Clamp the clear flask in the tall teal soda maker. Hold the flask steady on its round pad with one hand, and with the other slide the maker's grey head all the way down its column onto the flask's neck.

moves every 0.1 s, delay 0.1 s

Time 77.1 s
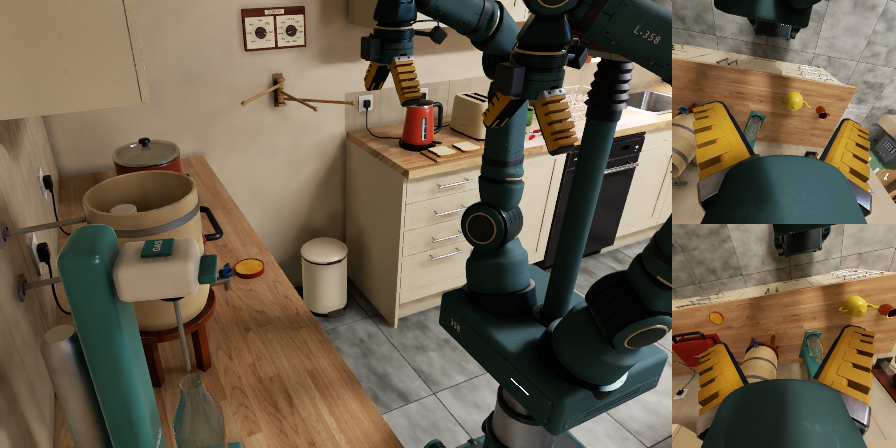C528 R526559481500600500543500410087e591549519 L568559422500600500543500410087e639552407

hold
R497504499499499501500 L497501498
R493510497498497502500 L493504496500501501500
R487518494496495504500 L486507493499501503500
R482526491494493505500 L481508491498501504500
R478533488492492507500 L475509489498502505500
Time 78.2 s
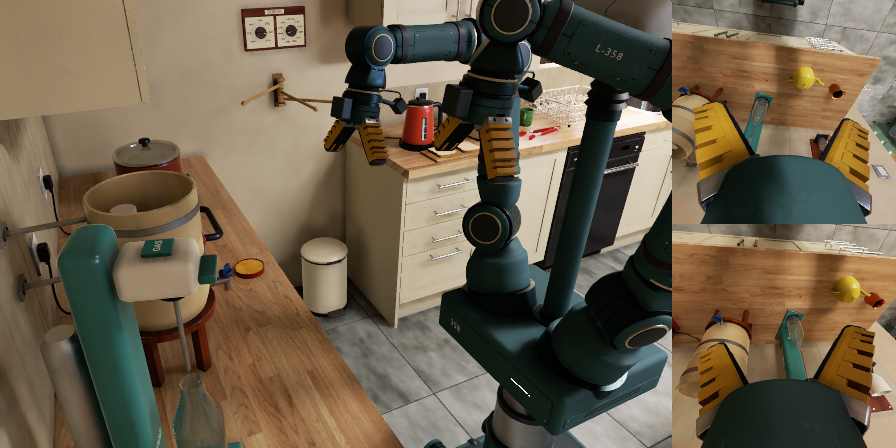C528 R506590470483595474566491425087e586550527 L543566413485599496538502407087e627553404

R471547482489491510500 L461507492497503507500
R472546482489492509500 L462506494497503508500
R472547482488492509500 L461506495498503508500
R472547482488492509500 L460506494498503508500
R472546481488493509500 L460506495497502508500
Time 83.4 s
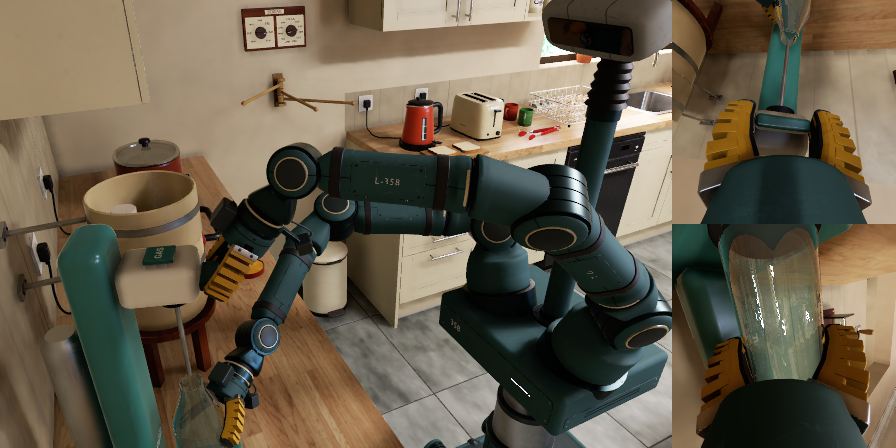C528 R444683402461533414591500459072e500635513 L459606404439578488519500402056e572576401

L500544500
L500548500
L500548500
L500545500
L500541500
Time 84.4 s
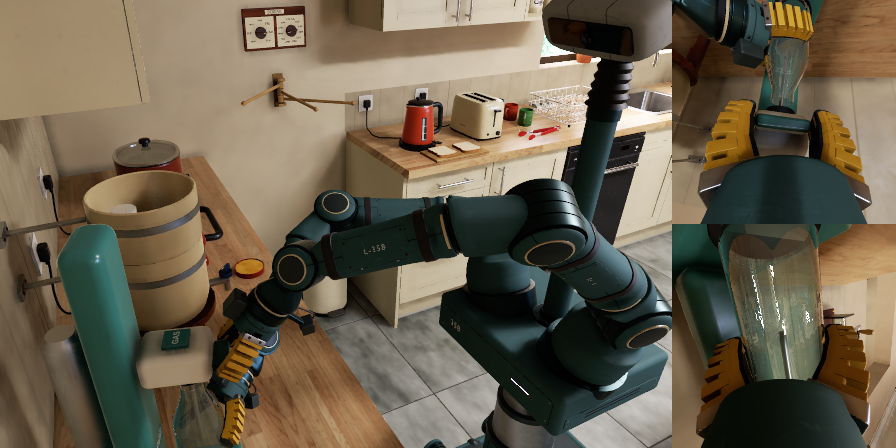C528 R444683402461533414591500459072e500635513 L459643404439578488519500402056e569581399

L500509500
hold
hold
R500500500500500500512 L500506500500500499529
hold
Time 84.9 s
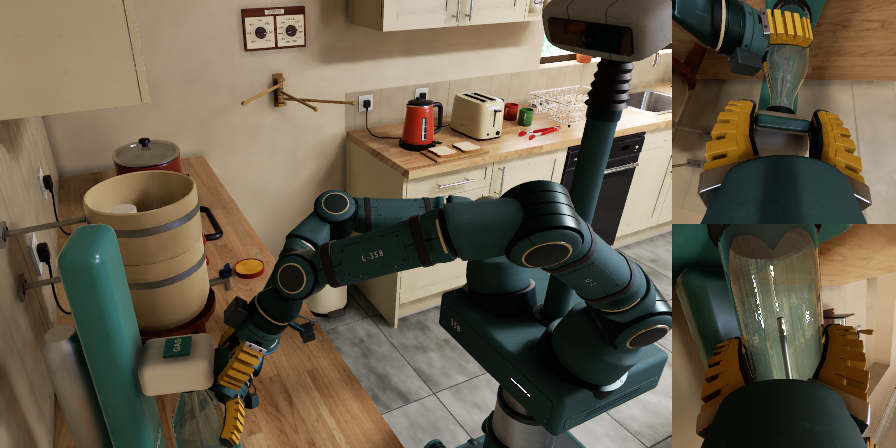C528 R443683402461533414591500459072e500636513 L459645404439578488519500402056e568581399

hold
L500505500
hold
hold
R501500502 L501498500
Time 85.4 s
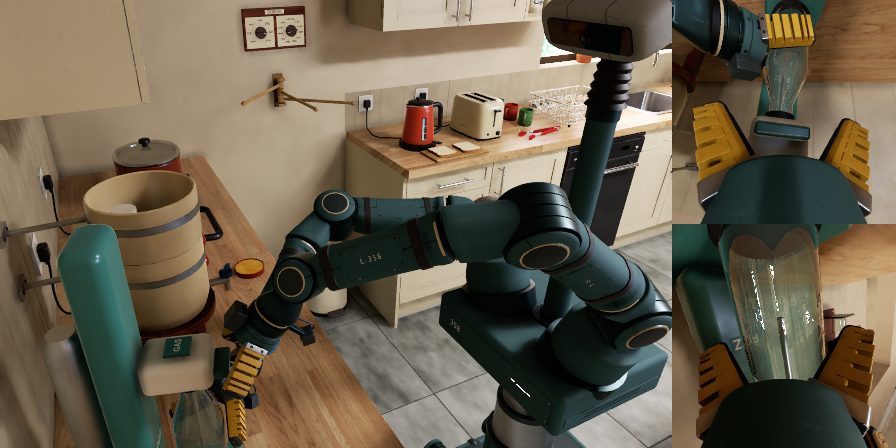C528 R444683402461533414591500459087e500635513 L459647404439579488519500402087e568581400

R503498509 L506494501
R508494518 L513489503e512489497
R513490530 L523483506e521482497
R518488538 L531479506
R519489543 L535480507
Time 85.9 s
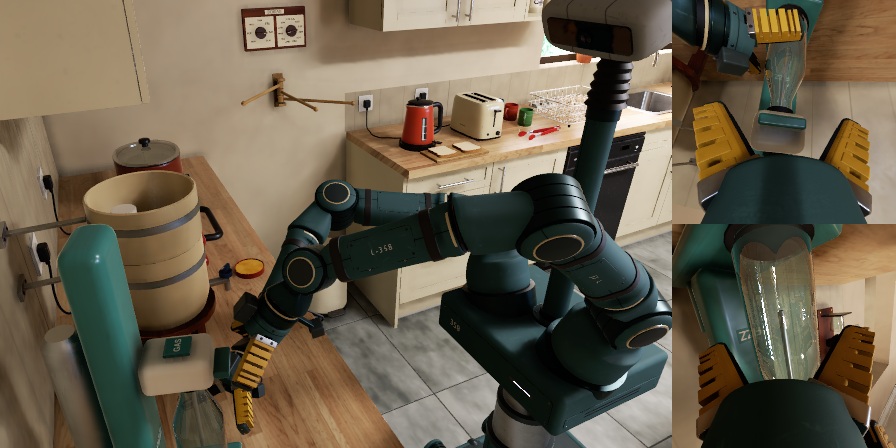C528 R448681411461534414591500458087e502627524 L466641405439578488519500402087e577574399

R518489541 L534483508
R515492533 L527488506
R511494524 L520492504
R506497512 L511497502
R501499504
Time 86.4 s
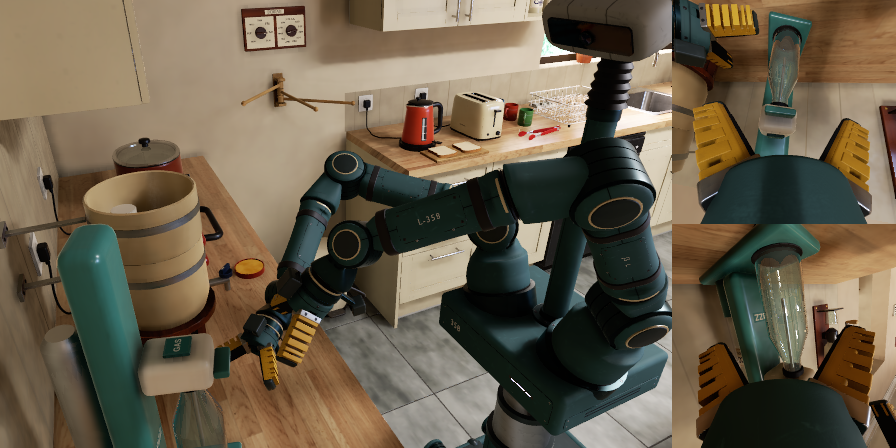C528 R456676429461534414591500458087e506620539 L481634408439578488519500402087e588565399

hold
hold
hold
hold
hold
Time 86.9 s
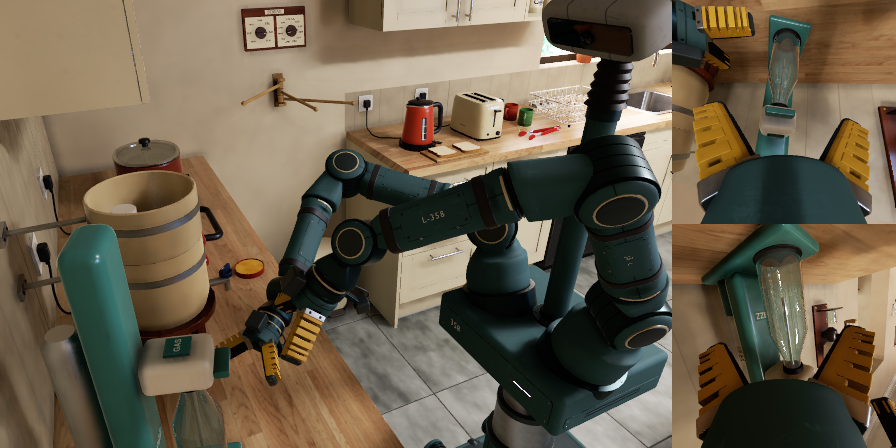C528 R456676429461533414591500459087e506620539 L481634408439579488519500402087e588566399

hold
hold
hold
hold
hold
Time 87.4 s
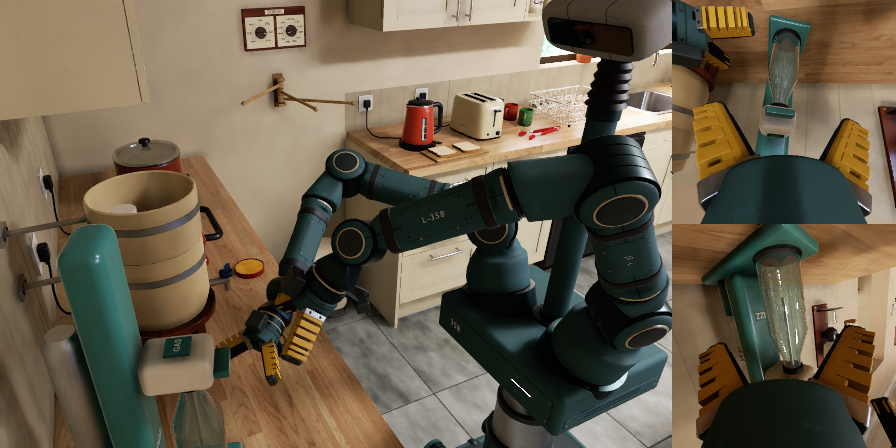C528 R456676429461533414591500459087e506620539 L481634408439579488519500402087e588566399

hold
hold
hold
hold
hold
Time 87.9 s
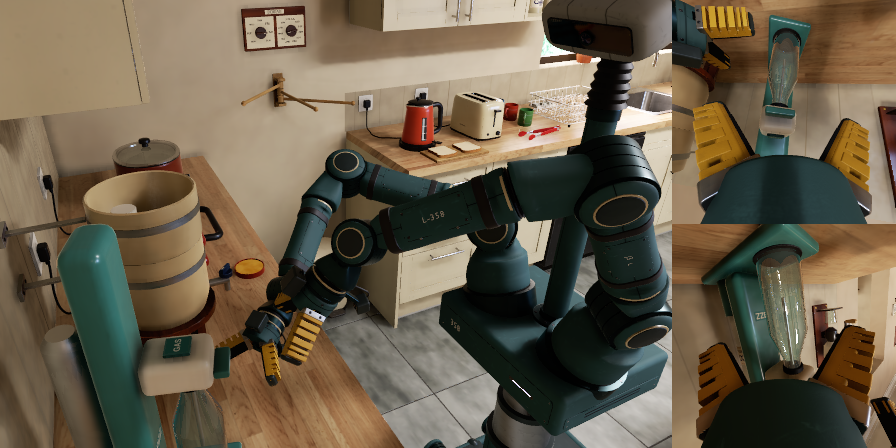C528 R456676429461533414591500459087e506620539 L481634408439579488519500402087e588566399

done
